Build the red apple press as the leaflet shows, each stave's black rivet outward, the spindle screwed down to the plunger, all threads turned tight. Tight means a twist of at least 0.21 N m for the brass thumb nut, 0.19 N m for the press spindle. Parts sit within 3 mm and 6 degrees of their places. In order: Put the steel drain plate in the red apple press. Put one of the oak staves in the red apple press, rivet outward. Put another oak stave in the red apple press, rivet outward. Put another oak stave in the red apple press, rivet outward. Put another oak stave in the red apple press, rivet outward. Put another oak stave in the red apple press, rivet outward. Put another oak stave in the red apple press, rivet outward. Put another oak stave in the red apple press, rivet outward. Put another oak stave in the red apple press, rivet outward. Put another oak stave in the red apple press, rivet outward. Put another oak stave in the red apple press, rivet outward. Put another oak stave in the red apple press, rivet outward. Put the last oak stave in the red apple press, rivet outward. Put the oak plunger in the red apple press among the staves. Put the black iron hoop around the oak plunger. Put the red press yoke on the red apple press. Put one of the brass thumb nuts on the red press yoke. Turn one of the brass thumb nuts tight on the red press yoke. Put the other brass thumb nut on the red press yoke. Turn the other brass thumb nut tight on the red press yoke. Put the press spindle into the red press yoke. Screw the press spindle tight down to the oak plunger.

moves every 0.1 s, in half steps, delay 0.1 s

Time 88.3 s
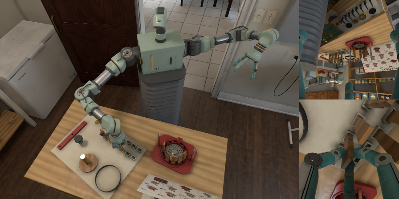C554 R440788371500600500559500581014t500484647i513508647m488507648e392729423 L633728465451582469581529449142t500582647i571459647m429459647e646717541

Rt500508496i492495495m509494494
Rt500514493i486492491m516490490
Rt500513494i487491492m513491492
Rm514491492
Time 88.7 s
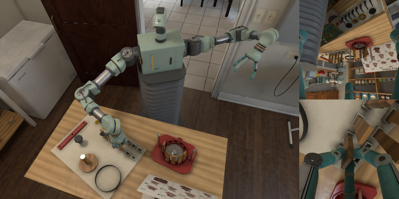C554 R440788371500600500559500581012t500485647i512508647m489507647e392729423 L633728465451582469581529449142t500582647i571459647m429459647e646717541

Ri486491491m514491491
hold
Rt500513494i485491491m515490491
hold
Rt500513493m515490490
R498492501i484490490m516489490
R498456501500494500500t500514493m516489489
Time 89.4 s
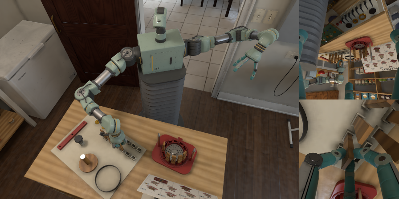C554 R440788371500600500559500581012t500486647i512508647m490507647e392729423 L633728465451582469581529449142t500582647i571459647m429459647e646717541

R502416499501484502500i483490489
R522378487499450503500m517489489
R548360471499412503500t500514493i483489489
R581368452500382504500t500514493i482489489m518488488
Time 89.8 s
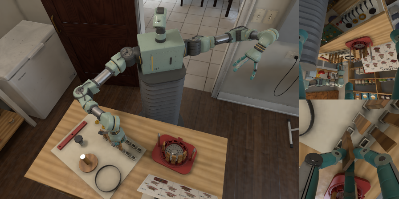C554 R441776370499600500548500588011t500486646i512508647m490507647e392724421 L633728465451582469581529449142t500582647i571459647m429459647e646717541

R609384436500368504500i482489488
R632410429501362506500t500515492i481488487m519488487
R648434430503360505500
R660460440503360505500
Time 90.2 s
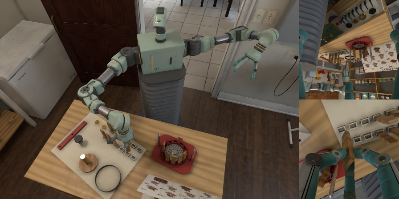C554 R458759360497600499481500598011t500487646i512508647m490507647e405710410 L633728465451582469581529449142t500582647i571459647m429459647e646717541

R666486452503360505500
R669512471503360505500
R668534487504360504500
R662556510504360504500
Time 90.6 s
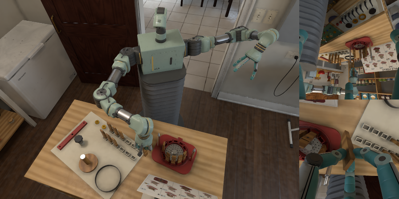C554 R484758353494600499419496559011t500487646i513508647m490508647e429702399 L633728465451582469581529449142t500582647i571459647m429459647e646717541

R651574529506362504500e629536480
R628586541506376504500
R599588542506396504500
R563564531504430503500
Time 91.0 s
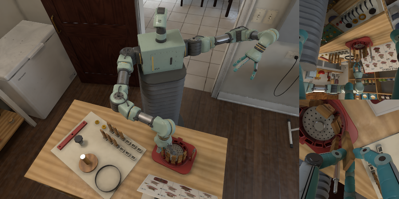C554 R507769356493600498401493491011t500487646i513508647m490508647e450705395 L633728465451582469581529449142t500582647i571459647m429459647e646717541

hold
hold
hold
R497500504499498498500
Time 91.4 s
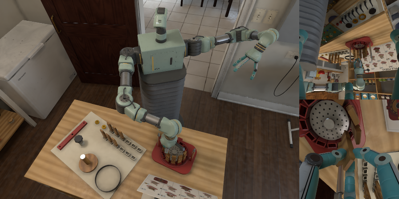C554 R513775359492600498405492469011t500487646i513508647m490508647e456710395 L633728465451582469581529449142t500582647i571459647m429459647e646717541

hold
hold
hold
R491500500497504504500
R484504499495506507500
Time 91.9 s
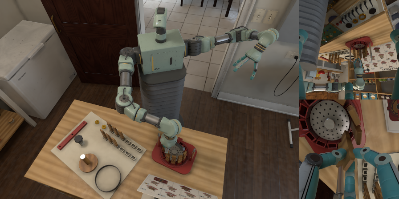C554 R513776359493600497406492468011t500487646i513508647m490508647e456710395 L633728465451582469581529449142t500582647i571459647m429459647e646717541

R477508498
R477508498
R479508499
R487508500
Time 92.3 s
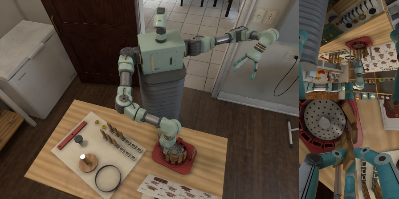C554 R511777359489599495405489471011t500487646i513508647m490508647e455710395 L633728465451582469581529449142t500582647i571459647m429459647e646717541

R492508502
R496506502
R498506501
R498504501
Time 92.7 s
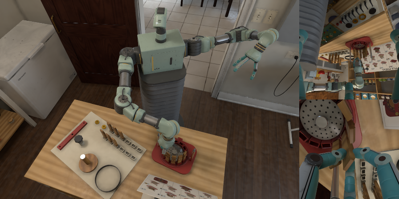C554 R509779358489599495405488471011t500487646i513508647m490508647e454711395 L633728465451582469581529449142t500582647i571459647m429459647e646717541

R499506503
R497506504
R497512504
R496518502
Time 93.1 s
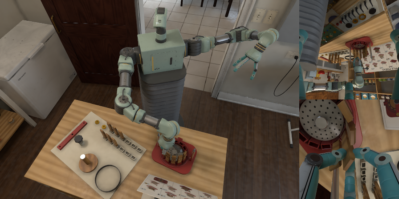C554 R510780358489599495405488471011t500487646i513508647m490508647e454712395 L633728465451582469581529449142t500582647i571459647m429459647e646717541

R496526502
R496530502
R497524504
hold
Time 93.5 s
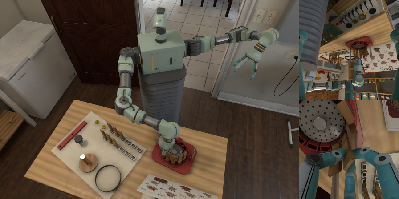C554 R509784358489599495405488471011t500487646i513508647m490508647e454714395 L633728465451582469581529449142t500582647i571459647m429459647e646717541

hold
hold
Ri481489488m518487488
Rt500509495i487492491m511491491
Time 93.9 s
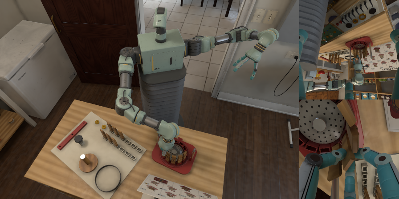C554 R509785358489599495405488471011t500487646i513508647m490508647e454715395 L633728465451582469581529449142t500582647i571459647m429459647e646717541

Rt500498499i499499497m499498497
Rt500490501i507504500m490503500
Rt500489501i509505501m489504501
Rt500490501i510505502m488505502
Rt500496500i505502501m494503501
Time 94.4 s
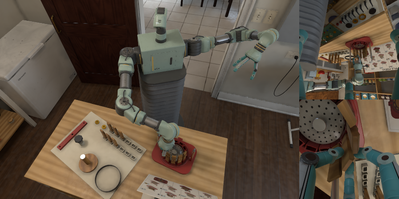C554 R510786358489599495405488471023t500479647i517510646m484509646e454715395 L633728465451582469581529449142t500582647i571459647m429459647e646717541

Rt500500499i501500500m498501500
R498492501t500501500m501500500
R498460501t500505498i493496497m507496497
R495422503500496500500t500503501i498499500m503499500
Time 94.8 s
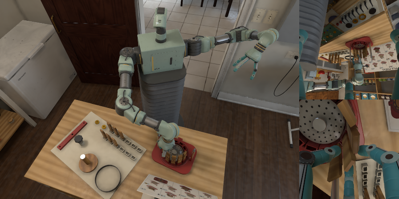C554 R509785358489599495405488471033t500475646i521512647m478512647e454715395 L633728465451582469581529449142t500582647i571459647m429459647e646717541

R481380507502486499500t500504498i493496497m506496497
R460360514503478496500t500500501i501501501m499501501
R421370526504470496500e412422513
R385396538506468495500
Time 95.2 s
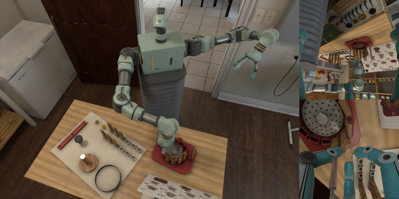C554 R508771359490599495407489466023t500479645i516509645m484509645e451705395 L633728465451582469581529449142t500582647i571459647m429459647e646717541

R355436551506466495500i502501501
R342472559506466495500
R338504570507466496500
R341524576507466496500
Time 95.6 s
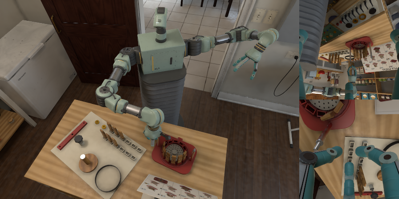C554 R489759365494600496414493450027t500478647i519511647m481511646e429698400 L633728465451582469581529449142t500582647i571459647m429459647e646717541

R347540579505466497500
R350550580504466496500
R353562581504466496500
R355570577505466493500
